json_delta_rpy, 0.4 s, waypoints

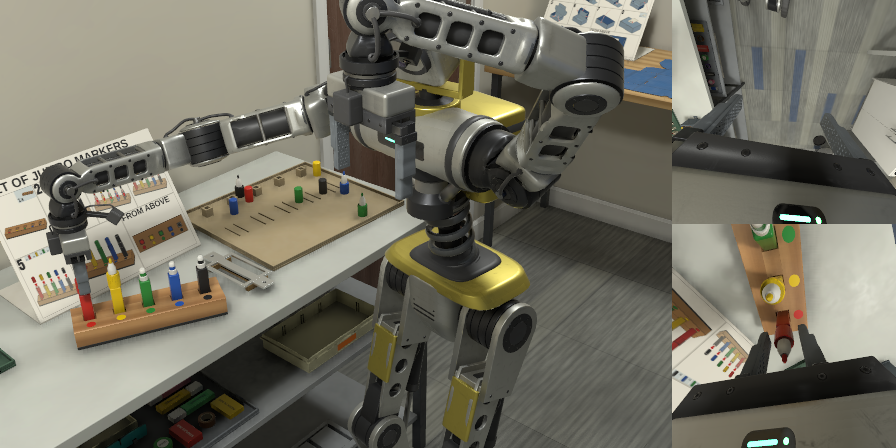R 582 -392 126, 1 0 -100, 24 97 0, 39. L 389 259 516, 0 0 -100, 0 100 0, 110. Base. Camera 971 969 935, -52 -71 -47, -79 61 -4

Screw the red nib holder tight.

{"right": {"position": {"x": 0.1, "y": -0.1, "z": 0.1}, "rotation": {"roll": 0.0, "pitch": 0.0, "yaw": -5.6}, "grip": 0.16}}
